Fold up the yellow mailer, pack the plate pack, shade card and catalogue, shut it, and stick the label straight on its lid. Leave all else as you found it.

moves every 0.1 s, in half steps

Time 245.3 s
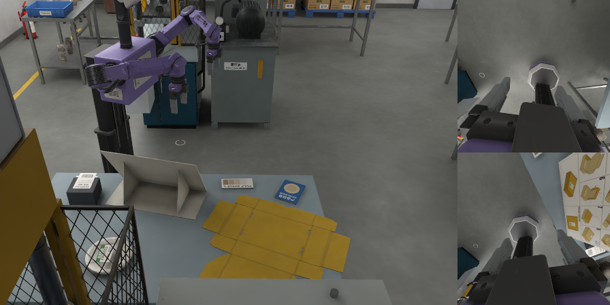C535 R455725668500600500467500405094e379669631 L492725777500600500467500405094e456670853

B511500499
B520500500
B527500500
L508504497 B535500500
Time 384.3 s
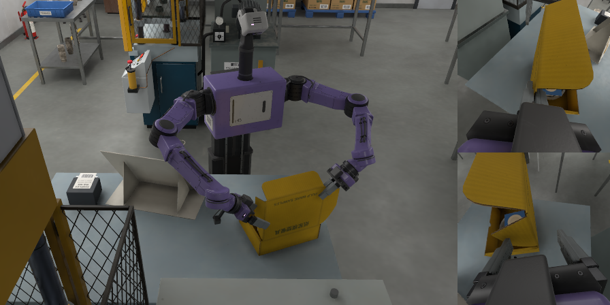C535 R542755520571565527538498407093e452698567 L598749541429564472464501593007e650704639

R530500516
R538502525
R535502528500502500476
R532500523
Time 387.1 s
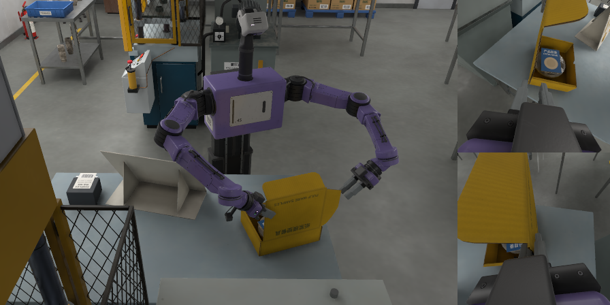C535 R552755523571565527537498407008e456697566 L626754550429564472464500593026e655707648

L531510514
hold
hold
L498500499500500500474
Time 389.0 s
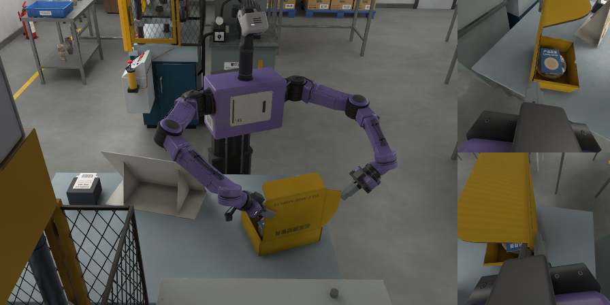C535 R552755523571565527537498407008e456697566 L621755547428564474469503595000e653707644

L470500534
R504500501 L463502537
L456502537
L449502528
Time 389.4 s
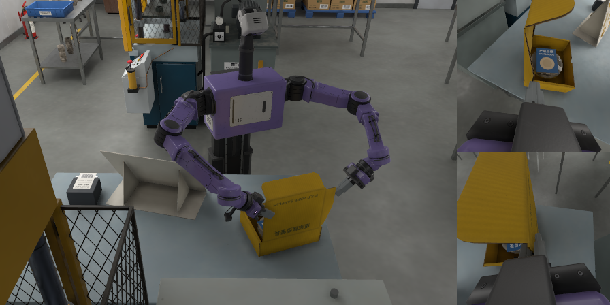C535 R552755523571565527537498407008e456697566 L616756553429565473468505595000e657706651

L446500520501502503500e505504515
L447500510503500503500e500508500
L453500500503500503500
L470500484504500501500
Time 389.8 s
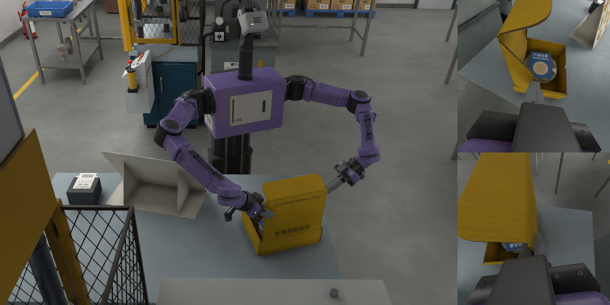C535 R552755523571565526536498407008e456696566 L607756556428564474468503595000e657707653

L486498469504500501524
L497498461
L501498458500500500540
R503500510500490500495 L502498460499500502525
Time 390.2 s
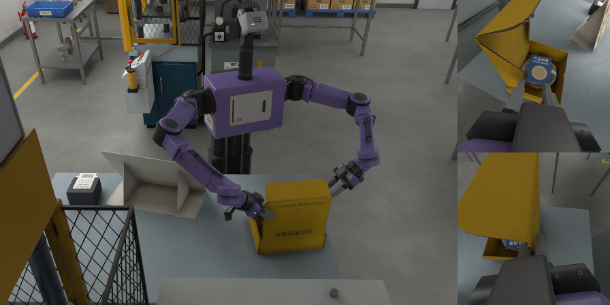C535 R552755522572565523532497405012e455696566 L606756551428565476469501595044e654707646

R504500512500488500494 L504498461499498502527
R504500512500488500493 L505498463
R504500512501488498492 L504498465498498499523
R501500513501488498492 L501498475
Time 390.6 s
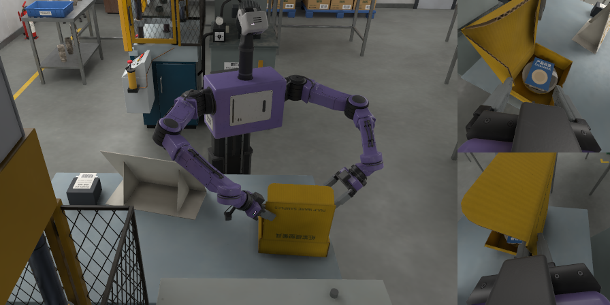C535 R552756521573565522531497405017e455696566 L607756545427564476469501595093e651707641

R501500515501486498491
R503500516500484500491
R505500515502484501491 L495498496
L481498493
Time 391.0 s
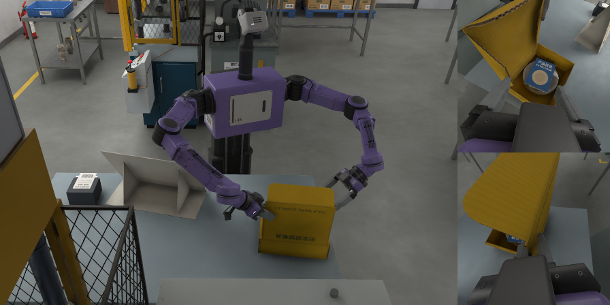C535 R552755521573565521531497405018e455696566 L607755543428565475468501595093e651707640

L464500489
L454500492
L455500496500500500477
L462500494
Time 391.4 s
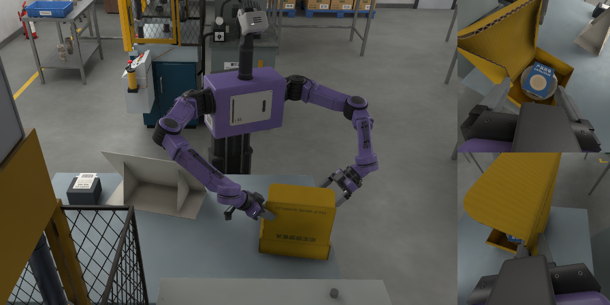C535 R552756522573565522531497405018e455696566 L601755543428565475469501595088e650707639

R501500513 L467500490500500500460
R500500511501488498492 L478498485500500500476
R500500506501492498493 L487498484500500500475
R500500506501492498494 L497498486
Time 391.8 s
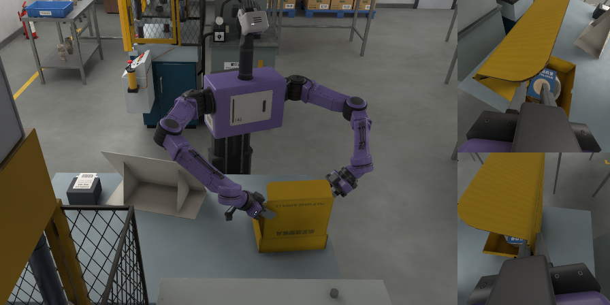C535 R552756523572565525535497406011e456696566 L596755541428565476469501595022e648706636

R500500504500494500494 L502498488
R500500504500494500495
L506500496
hold
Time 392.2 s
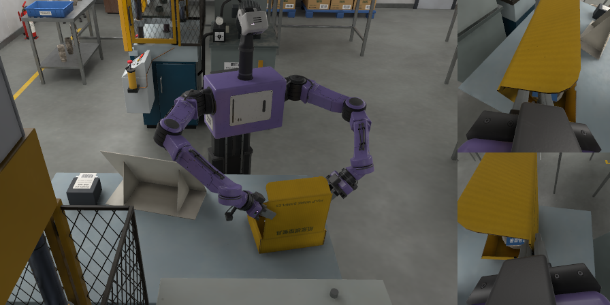C535 R553756523572565525535497406008e456696566 L596755539428565476469501595022e647707635

L503500499499498502478
hold
hold
hold
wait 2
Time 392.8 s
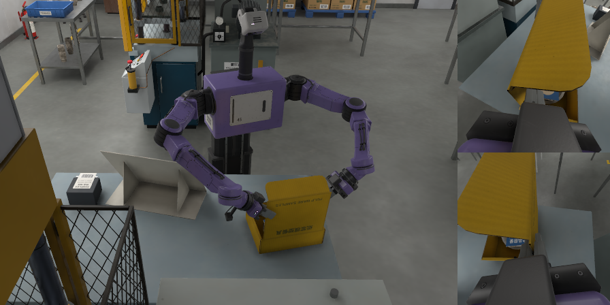C535 R552756523572565526536497407008e456696566 L597755539427564475469501595000e647707635

L508498514502512501500
L517496530504522501500
L521496540504520501500
L523496541e518504521
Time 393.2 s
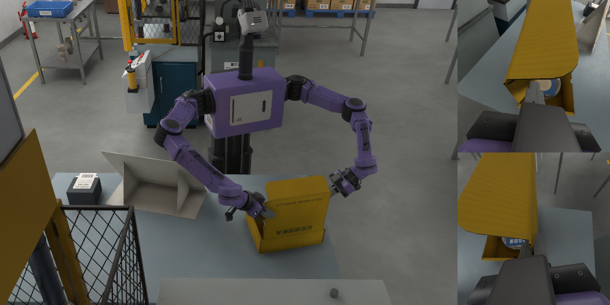C535 R553756523571565526536498407008e456696566 L599755543425564483478499597000e647707635

L529496536e522504527
L539498527
L547498517
L548500507
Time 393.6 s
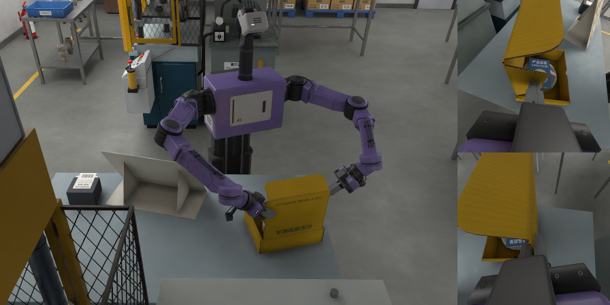C535 R553756523571565527537497407007e457697566 L605754549425564484479499598000e651707640

L535500504
hold
hold
hold
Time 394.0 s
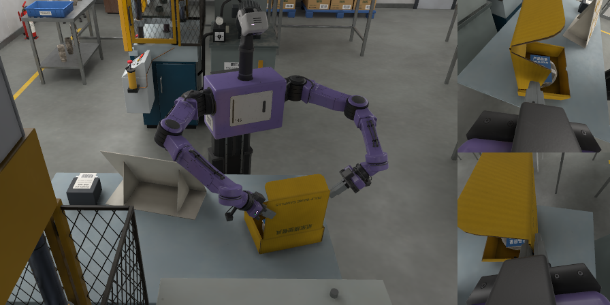C535 R553756523571565527537498407007e457697566 L610754549425564484479499598000e651707641

hold
hold
L503502491501496498532
L506504483501492498540
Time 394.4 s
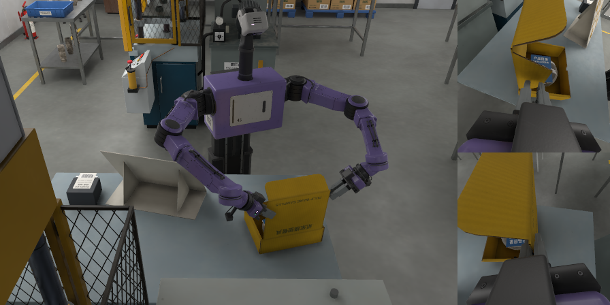C535 R553756523571565527537498407007e457697566 L610755548425564484478499597031e651707641

L509504471500492500540
L509502465500496500540
L508502462500500500539
R498500499 L505500463
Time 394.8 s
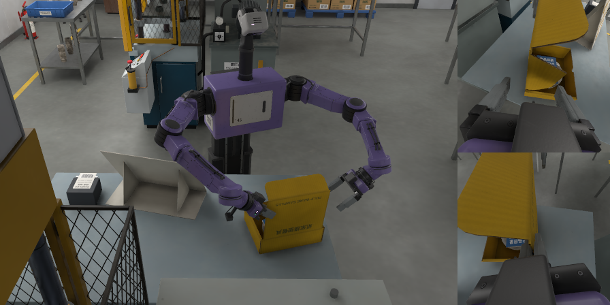C535 R553756523571565527537498407007e457697566 L611755542425564482476498597094e648708636

L493500472
L477500481
L464500487
L459500489
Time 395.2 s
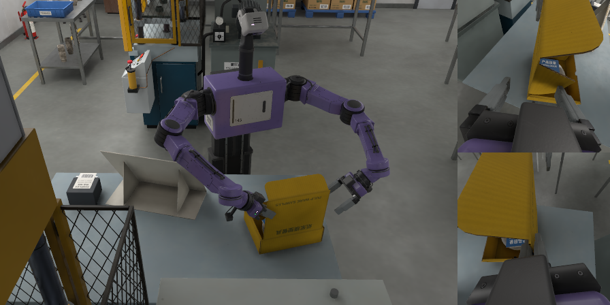C535 R552756523571565527537498407007e457697566 L608755539425564482476498597094e644708631

L461500485
L466500483
L480500486
hold
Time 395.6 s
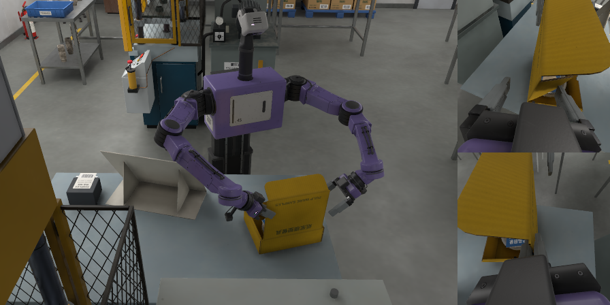C535 R552756523571565527537498407007e456697566 L602755536426564482476498597094e642708629

hold
hold
L489500507
L479500511500500500472e510504512
L477500511
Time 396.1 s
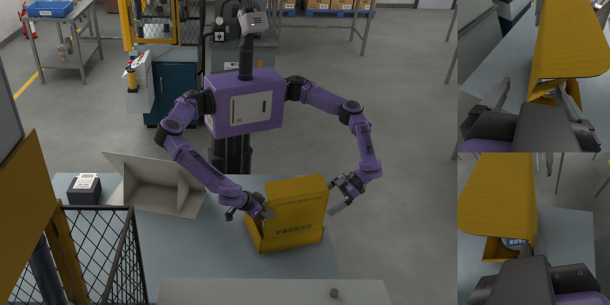C535 R552756523571565527537498407007e456697566 L601755537426564482476498597085e643708630

L479500505500500500460
L485500499500498500476
L492500493500498500476
L496500492
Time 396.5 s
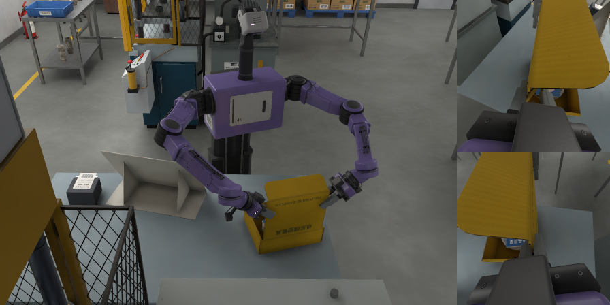C535 R552756523571565526537498407007e456696566 L598755537426564482475498597022e643708630

L501502492
L502502494
hold
L503500499500500500500
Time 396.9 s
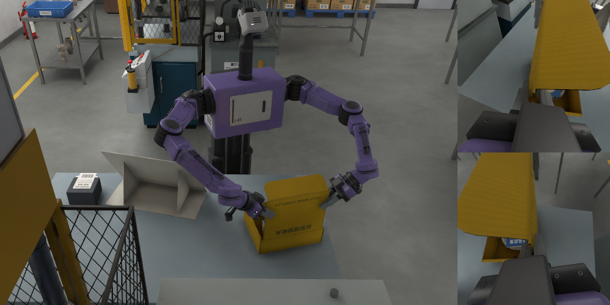C535 R552756523571565526536498407007e456696566 L598755536426564482475498597022e642708629

L502500501500500500478
hold
L500500500
hold
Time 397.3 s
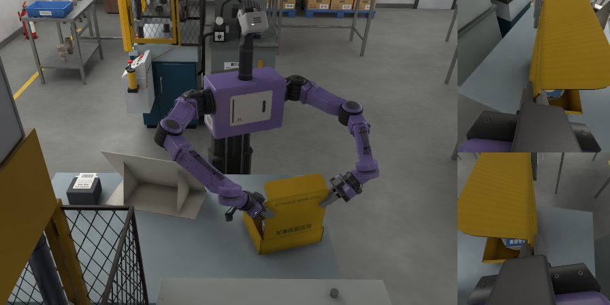C535 R552756523571565527537497407007e456697566 L598755537425564483476498597008e642708629

hold
hold
R494506521487510495500 L496504522482494496500
R489510541472516490500e417490529 L490510545466490489500
R486514555459512485500e403498537 L485514565452488486500
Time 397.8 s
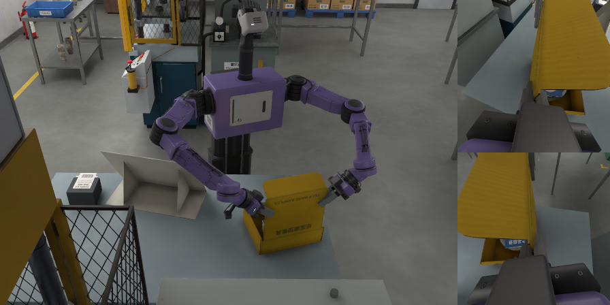C535 R551756526574565519533490406007e450695568 L597756540428565475475508596008e648708635

R489520553453504483500 L486518567450488486500
R490524543451498482500 L487522557451490488500
R491526541450496479500 L489526553453490489500
R489530541450494479500 L486530555454490487500
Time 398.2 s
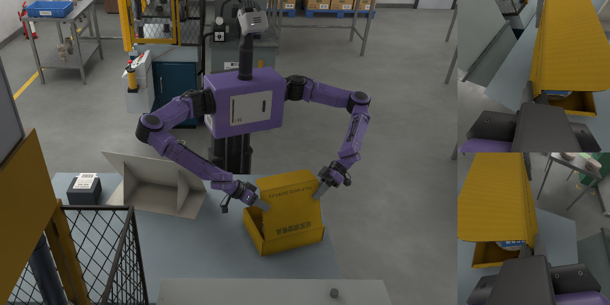C535 R549759536580560500531459414007e437697574 L594759551437560451473542587008e658708654

R487532540452494480510 L486532555455492488511e520520578
R479536535463496484508 L496534552468494495500e512524564
R471540532476498489508 L506540547485498501515
R469542527487500495500 L514546537499498502500
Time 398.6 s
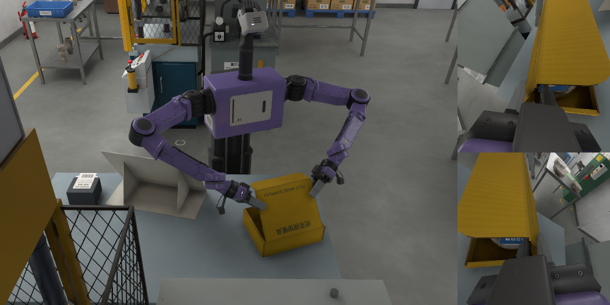C535 R546765542586550489528436428025e429704580 L594765560442551436473561574034e661712667

R474544524496500499511 L511552528511500504515
R478542520502500501500 L513560518519500507500
R480542518508500503509 L514560509522500510506
R482534513513502505500 L513550500523500508500
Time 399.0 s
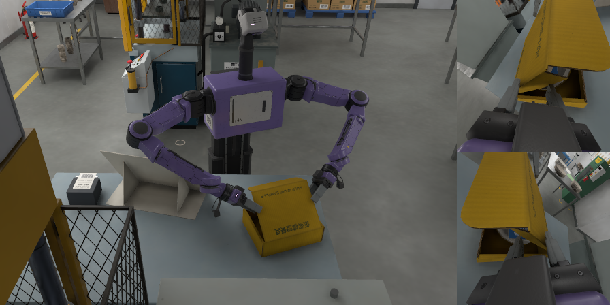C535 R542773547586550489528435429045e425709583 L596775564440554441470553579055e660715668

R487526506515502506512 L510538497519500507500
R487520501517500506500 L506526496
R484516498515500506500 L503522499
R473512492511500504500 L500514500
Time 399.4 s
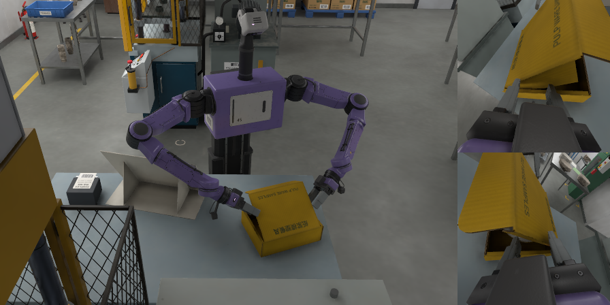C535 R539777547584554493530443423058e425709583 L598781564438557445469546583055e660717666

R464504487
R454496481 L498504499
R447490481501502503503
R456486497501506515500
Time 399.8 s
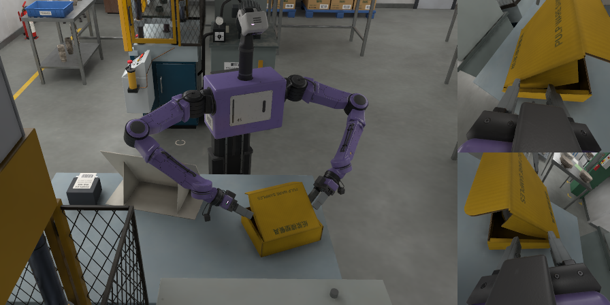C535 R531777545583555494530446422060e421709586 L598782564438557445469546583055e660717666

R471480515502512530500
R484476526500518540500
R484472530500522547500
R481468534498524551500
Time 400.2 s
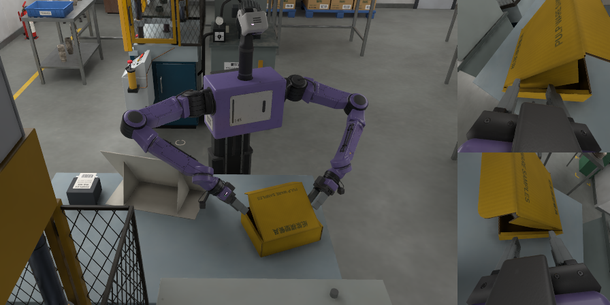C535 R527773549569572488534453418060e420698588 L598782564438557445469546583055e659718666

R479462535500526553500e526430486
R485452541501526554500e541420477
R499440549504522546500
R524428556507512533500
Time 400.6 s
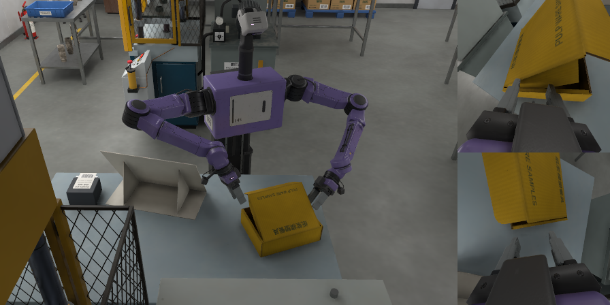C535 R524764556541589480534465413060e426685585 L598782564439557445469546583055e660717665

R554434561505506515500
R584460561497502503500e590432465
R604488560487500495500e614442457
R615504558481498493500e634454456
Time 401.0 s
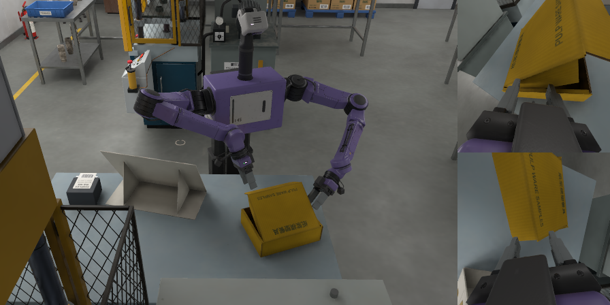C535 R537756566535591477533465412060e441672579 L597782564439557445469546583055e659717665

R613510557482498491500e640466462
R603514551484498492500e634482471
R588520543486498493500e621496479
R576528537489498494500
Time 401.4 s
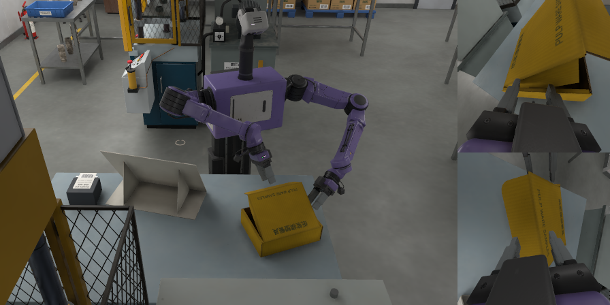C535 R556758576538587468532455417060e466667573 L598782564439557445469546583055e659717665

R560528529491500495500
R537518516
hold
hold
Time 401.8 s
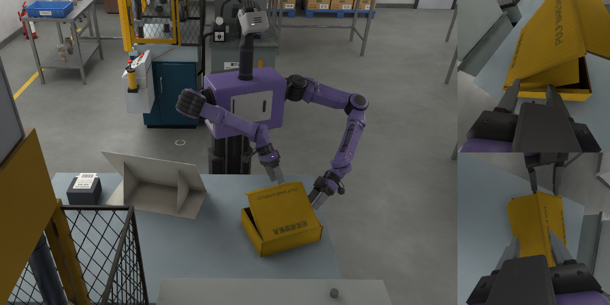C535 R564762579540585464531451419060e478669572 L598782564438557445469546583055e659717665

hold
hold
R496518488489500496500 L498502499494500498500
R493530478481500493500 L496504499489500496500
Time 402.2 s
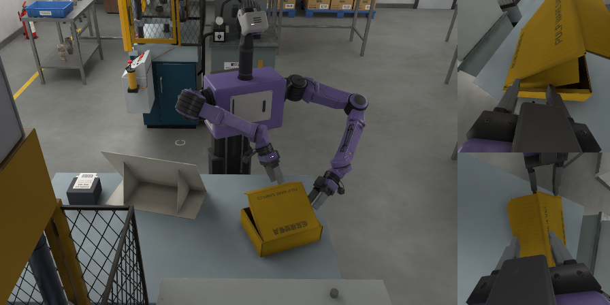C535 R564763579541584463531449419060e478669572 L598782564439557445469547583055e659717666

R494528483483500494500
R496514492
hold
R499502497
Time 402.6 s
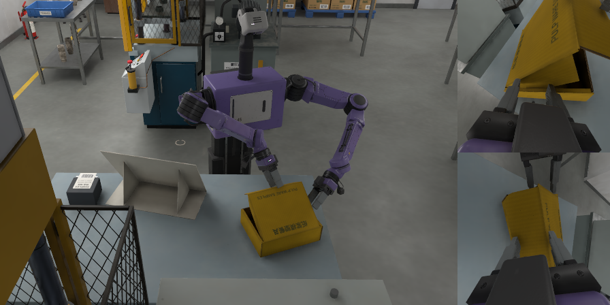C535 R563766577543579457529443424060e479672570 L597782564440555442469551581055e660718666

hold
R499500497498502499500
R500500494489502496500
R502500488481500493500
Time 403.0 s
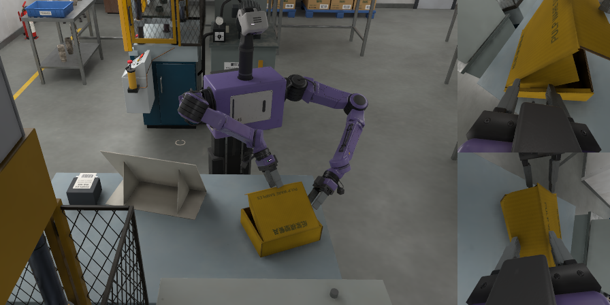C535 R563766576544577454528439425061e480672570 L597782564440555442469551581055e660718666

R504506484483500494500
R505512481492500497500
R509516476504500501500
R510518472513500505500
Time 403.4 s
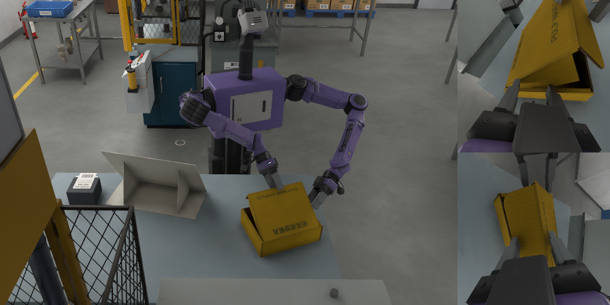C535 R564768573545575451527437428061e482674570 L597782564440555442469551581055e660718666

R509522469524500509500
R509524471530500511500
R508528479523500506500
R503534491509500503500e502524490
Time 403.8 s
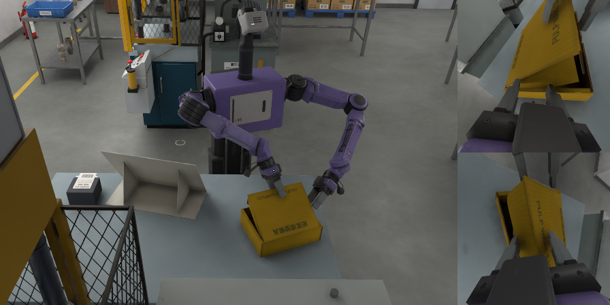C535 R566773569540584463530450419061e480674570 L597782564440555442469551581054e660718666

R497536501494500498500e507536488
R496532505485500494497
R497528509479500492509
R494522515483500494500 L501500498
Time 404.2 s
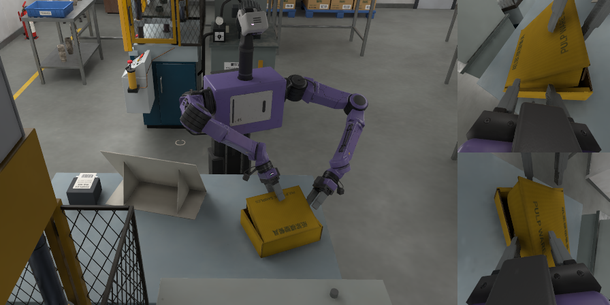C535 R565778570543579456529442424060e482681567 L597782564440555443470550581055e660718666

R491512524509500503500 L506494500
R489506530536500513500 L514484503
R491506531543500516500 L525470507
R491512529538500512500 L533460510
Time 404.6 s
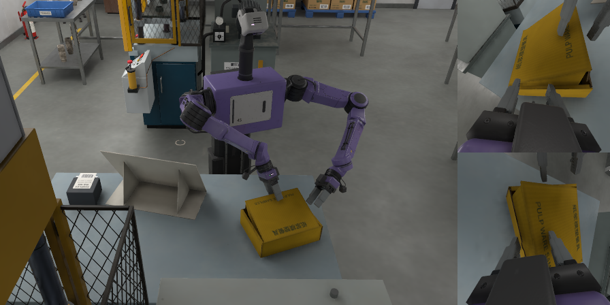C535 R563780575537588470532458415060e482679568 L600779564440555443470550581055e660717668

R494522523529500509500 L531444509
R495530513523500508500 L523434506
R495536507519500507500 L512448502
R497536503513500505500
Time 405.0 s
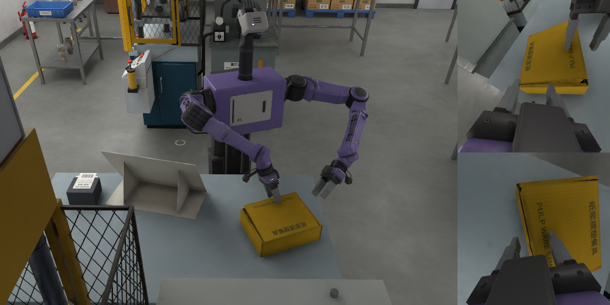C535 R562785577533593483533472410060e483679568 L604769566440555442470551581055e661712673

R497532501508500503500 L500494500
R500526500
R500516500
R500508500
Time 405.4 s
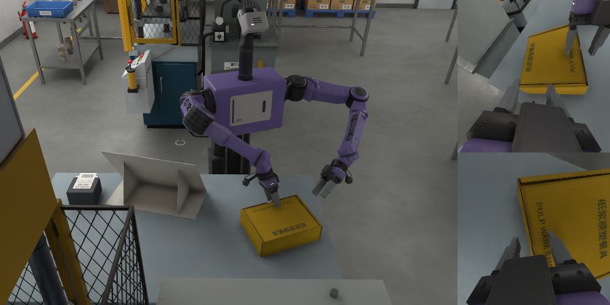C535 R562789577532593485534474410060e484682567 L604769566440555443470551581055e662712673

hold
hold
R500470500e486482503 L523498519512486502500
R496440494e473462509 L548496537525472507500
R479420465491496495500e438452511 L566492552533462510500
